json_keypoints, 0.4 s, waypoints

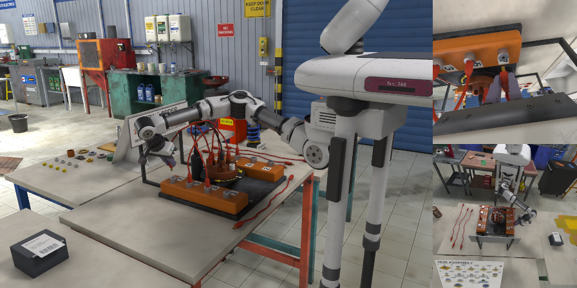R 796 186 159, 17 -57 -80, 96 28 0, 16. Base. Camera -256 992 662, 67 -68 -31, -72 -69 -4
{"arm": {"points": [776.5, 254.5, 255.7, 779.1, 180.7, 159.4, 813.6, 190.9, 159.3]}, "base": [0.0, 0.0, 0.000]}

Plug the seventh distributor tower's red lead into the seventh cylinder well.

{"arm": {"points": [779.4, 250.4, 242.1, 790.8, 177.1, 147.3, 810.0, 182.8, 147.3]}, "base": [0.1, -0.1, 0.000]}
